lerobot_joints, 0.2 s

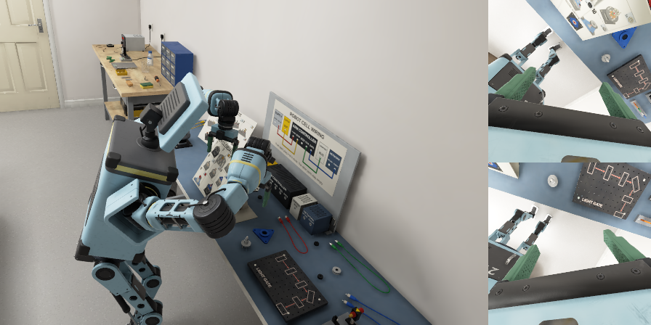R joints 146 46 -98 102 119 -103 12, 424 -233 385, 1 1 -100, 71 -70 0, 110. L joints 139 31 -86 105 -53 95 -53, 370 88 380, -9 -12 -99, 75 -66 2, 110. Torso joints 469. Base. Camera 76 -1212 1156, 25 82 -52, 97 -23 12
{"right_j1.pos": 145.8, "right_j2.pos": 45.9, "right_j3.pos": -98.0, "right_j4.pos": 102.1, "right_j5.pos": 119.5, "right_j6.pos": -102.6, "right_j7.pos": 12.3, "right_grip.pos": 100, "left_j1.pos": 138.5, "left_j2.pos": 31.2, "left_j3.pos": -86.3, "left_j4.pos": 104.8, "left_j5.pos": -53.2, "left_j6.pos": 95.4, "left_j7.pos": -52.8, "left_grip.pos": 100, "t1.pos": 469.1, "forward.pos": 0.0, "left.pos": 0.0, "turn_left.pos": 0.0}

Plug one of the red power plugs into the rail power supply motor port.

{"right_j1.pos": 145.6, "right_j2.pos": 45.9, "right_j3.pos": -98.1, "right_j4.pos": 102.2, "right_j5.pos": 119.5, "right_j6.pos": -102.6, "right_j7.pos": 12.3, "right_grip.pos": 100, "left_j1.pos": 139.0, "left_j2.pos": 30.9, "left_j3.pos": -86.3, "left_j4.pos": 104.6, "left_j5.pos": -56.7, "left_j6.pos": 99.3, "left_j7.pos": -55.0, "left_grip.pos": 100, "t1.pos": 469.7, "forward.pos": 0.0, "left.pos": 0.0, "turn_left.pos": 0.0}
